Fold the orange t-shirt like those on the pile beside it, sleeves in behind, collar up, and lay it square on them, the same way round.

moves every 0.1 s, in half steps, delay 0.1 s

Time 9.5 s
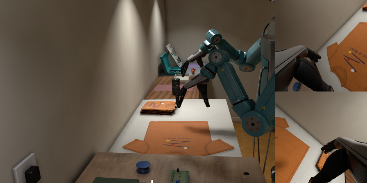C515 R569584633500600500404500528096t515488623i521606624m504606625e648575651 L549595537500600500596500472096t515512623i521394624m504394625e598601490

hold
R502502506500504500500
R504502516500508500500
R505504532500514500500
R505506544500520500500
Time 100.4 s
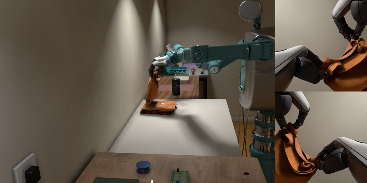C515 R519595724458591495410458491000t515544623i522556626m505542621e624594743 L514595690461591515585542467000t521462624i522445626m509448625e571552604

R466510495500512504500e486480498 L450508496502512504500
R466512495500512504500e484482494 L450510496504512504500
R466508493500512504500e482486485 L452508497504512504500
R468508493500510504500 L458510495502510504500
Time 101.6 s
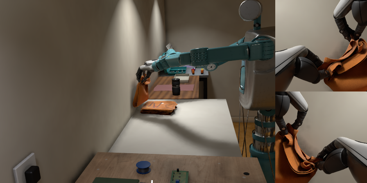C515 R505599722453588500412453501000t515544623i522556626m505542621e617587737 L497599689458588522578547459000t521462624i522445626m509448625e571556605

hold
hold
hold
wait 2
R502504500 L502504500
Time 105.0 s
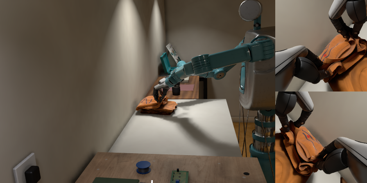C515 R534632714483599501402483504000t515544623i522556626m505542621e632603741 L524632681485598509586517452000t521462624i522445626m508448625e572565598

R520522491498500490500 L520522493494500492500
R518520493500500492500 L518518495496500492500
R516518492500500492500 L516518494496500492500
R512514496500500494500 L512514496496500494500
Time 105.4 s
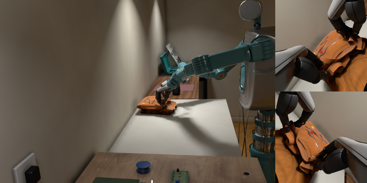C515 R538636712489599501401489504000t515544623i522556626m505542621e633605740 L528636679491599506587511451000t521462624i521445626m508448625e572565598

R508510496500500496500 L510512496
R504506498 L506508498498500498500
R502504500500500498500 L502504498
hold
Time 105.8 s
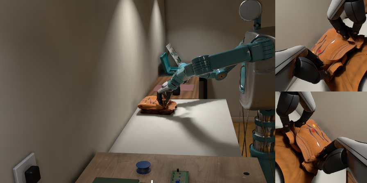C515 R539637712491600501401491504000t515544623i522556626m505542621e633605740 L529637679492600504587509451000t521462624i521446626m508448625e572566598

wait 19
R500498500 L502500500
R500494500 L502496500
R500490500 L502492498
R502488500 L502490498
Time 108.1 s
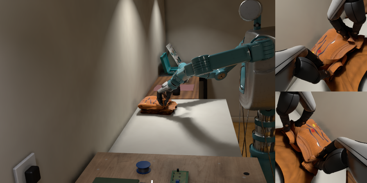C515 R539636712491600501400491504000t515544623i522556626m505542621e633605740 L529636679492600504587509451000t521462624i521446626m508448625e572565598

R502490498 L502492498
R504494498 L504494500
R508496498 L508496500
R512498498500500498500 L512498498500500498500
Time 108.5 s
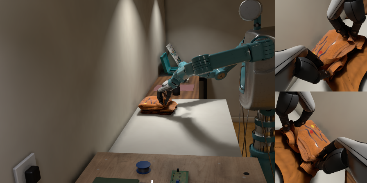C515 R540635712491600501400491504000t515544623i522556626m505542621e633605741 L530635679492600504587509451000t521462624i521446626m508448625e572565597

R514500498 L514500498
R514500498500500496500 L512500496498500498500
R512504498 L510504498498500498500
R508506498 L510506498498500496500
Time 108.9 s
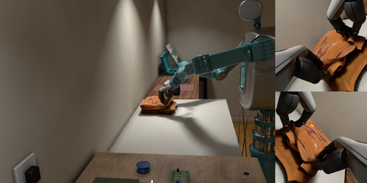C515 R543634711493600501400493504000t515544623i522556626m505542621e634605741 L533634678494600503587507451000t521462624i521446626m508448625e572564597

R506508500498500498500 L508508500
R504506500 L506506500498502498500
R504504500500500498500
R502502500
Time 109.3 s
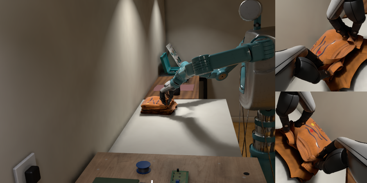C515 R544636711494600500400494504000t515544623i522556626m505542621e635606741 L534636678495600503587505451000t521462624i521446626m508449625e572565597

hold
hold
R502502498 L502504500t500462480
R504504498t504523488i497482491m500503500 L504506498t498472487i498518491m497507496
R506506498t501499499i498501498m499517504 L506506498t495496497i499496499m497492500
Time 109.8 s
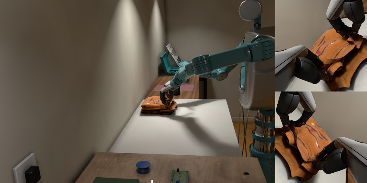C515 R544636711494600500400494504000t515544623i522556626m505542621e635606741 L535636678495600503587505451000t521462624i522446626m508449625e572565597

R508506498t500478502i500515499m499529505 L506506496t494516500i500482500m497480501
R508506498t500471502i502516499m499525504 L508506498t494520500i499481499m498483500
R506504498t500474501i502515499m500522501 L506504498t497522500i499482499m498483500
R504502498t500490500i502510499m500516500 L506502498t499509500i498488499m499492500
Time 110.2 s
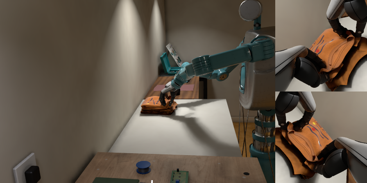C515 R546637711495600500400495504032t515523625i520572625m504568625e637607741 L536637678495600502587505451032t515477624i522429625m505431625e572566596

R504500498t500499500m500513500 L506500498t500502500m500496500
R506500498t500502500i500499500 L506500498t500498501
R506500498i499496501 L506500498i500500501
R506500498t500501500m500500501 L506500498i501504501m500501500
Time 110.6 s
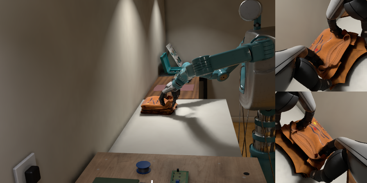C515 R547637710494600500400494504046t515519624i522578624m504582624e637608742 L537637677496600502587505451044t515482624i520420625m504425625e573566595

R506500498i499497501m500498501 L506500498i501505501
R506500498m500496501 L506500498i501505500e498494500
R506502498i500498500m500496500 L506502498i500504500
Rm501496500
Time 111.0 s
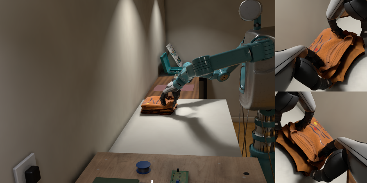C515 R548637710494600500400494504043t515519624i521575626m504579626e638608742 L539637677495600502587505451041t515481625i521425626m504426625e572565595

R502500500m501496500 L502500500
R502494500m500496500 L502494500
R502488500 L502488500i500502499
R502480498m500497500 L502480498
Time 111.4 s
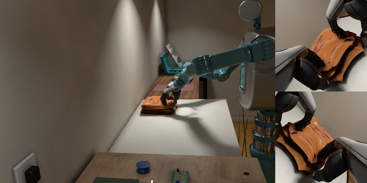C515 R549637710495600500400495504040t515519624i521574625m504575625e638608742 L539636677496600502587505451040t515481625i521426626m504426625e572565595

R504476498 L502476498i501500500
R504474498i500501500m500499500 L504474498i500498500
R504474498 L506474498
R504474498 L504474498i500499500
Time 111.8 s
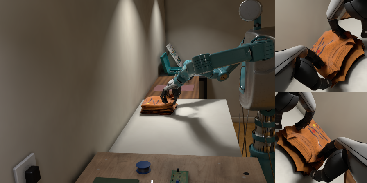C515 R550632710494600500400494504039t515519624i521574625m504573626e637607743 L540632677496600502587505451040t515481625i521426625m504426625e572562593

R506474498m500501500 L504474498
R506474498 L506476498
R506476498 L506476498
R506480498 L506478498e498480500
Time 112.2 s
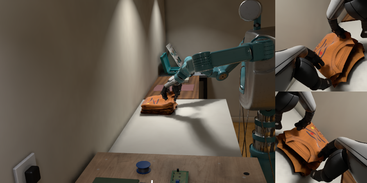C515 R551626709494600500400494504040t515519624i521574626m504574626e636606743 L541626676496600502587505451040t515481625i521426625m504426625e572559592

R504484500 L504484500
R502490500 L504492500
hold
hold
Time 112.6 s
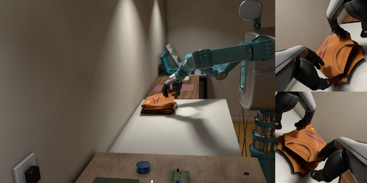C515 R551623709495600500400495504040t515519624i521575626m504574626e635605743 L542623676496600502587505451040t515481625i521426625m504426625e571557592

hold
R500506500
R502510502
R502516502
R502518502
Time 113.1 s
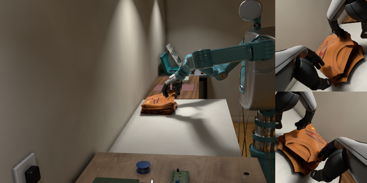C515 R552625709495600500400495504040t515519624i521575626m504574626e636606743 L542623676496600502587505451040t515481625i521426625m504426625e571557592

R502522504
R502522504
R502522502i499499499
R502522502
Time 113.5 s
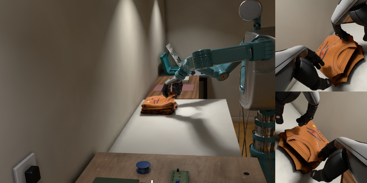C515 R552629710495600500400495504040t515519624i521574625m504574626e638608743 L542623676496600502587505451040t515481625i521426625m504426625e571557592

R502522502e508502506
R502520502i500500501
R502516502i501501501
R502514502
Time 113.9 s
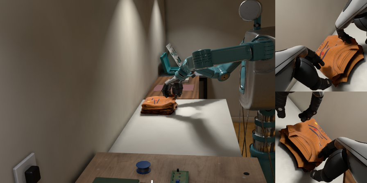C515 R552633710495600500400495504040t515519624i521574625m504574626e640608744 L542623676496600502587505451040t515481625i521426625m504426625e572557592

hold
hold
hold
Ri500493500m500515500
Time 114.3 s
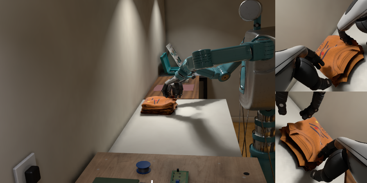C515 R552635710495600500400495504040t515519624i521574626m504574626e640609744 L542624676496600502587505451040t515481625i521426625m504426625e572557592

Rm500517501
Rm500517500
Rm500510499
hold
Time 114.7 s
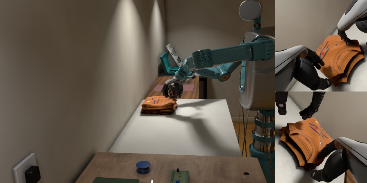C515 R552635710495600500400495504046t515519624i521568626m504594626e640609744 L542624676496600502587505451040t515481625i521426625m504426625e572557592

hold
hold
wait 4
R500494500 L498496500
R500486500 L498492500498500498500
